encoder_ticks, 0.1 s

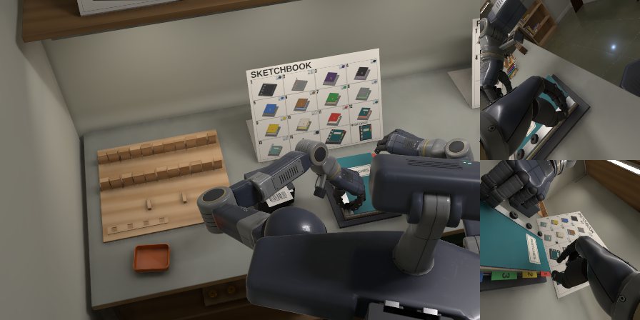R joints 2 49 -19 42 78 -61 -98, 659 27 97, 38 41 -83, 4 89 45, 9, tips 15 30 124, 15 64 126, 6 44 74, -10 40 66, -21 39 60. L joints 47 61 -90 82 91 -62 -56, 481 110 60, 1 -1 -100, -11 99 -1, 13, tips 16 -33 124, 24 -63 126, 7 -60 125, -10 -41 57, -22 -41 52. Torso joints 602. Base. Camera -494 141 1422, 61 18 -77, 23 -97 -4
2068,2601,1832,2524,2940,1359,928,9,15,30,124,15,64,126,6,44,74,-10,40,66,-21,39,60,2583,2741,1028,2982,3084,1340,1408,13,16,-33,124,24,-63,126,7,-60,125,-10,-41,57,-22,-41,52,602,0,0,2048

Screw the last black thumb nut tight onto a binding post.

2068,2600,1832,2526,2939,1359,929,9,15,30,124,16,64,126,6,44,74,-10,40,66,-21,39,60,2469,2778,1065,2833,3202,1175,1103,0,16,-44,120,23,-53,123,6,-55,123,-10,-41,56,-22,-41,52,603,0,0,2048
